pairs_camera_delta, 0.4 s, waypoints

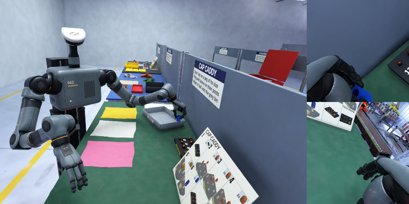R -310 295 719, -6 94 33, 74 27 -62, 96, tips 17 -13 122, 29 106 123, 6 107 125, -18 107 121. L 187 107 1318, -7 94 34, -100 -6 -3, 20, tips 17 -26 123, 25 -63 124, 6 -63 125, -14 -43 56. Base. Camera 665, 6 -94 -33

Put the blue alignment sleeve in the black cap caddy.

R: position x=+0 y=+0 z=+0 thumb thumb_x=+0 thumb_y=+0 thumb_z=+0 | L: position x=+40 y=+54 z=-144 rotation rx=-1.1 ry=+11.9 rz=+4.5 grip=-15 thumb thumb_x=+0 thumb_y=-10 thumb_z=-2 index index_x=+0 index_y=+3 index_z=-1 middle middle_x=+0 middle_y=+7 middle_z=-3 ring ring_x=+0 ring_y=+0 ring_z=+1 | base forward=+0 left=+0 turn_left=+0.0
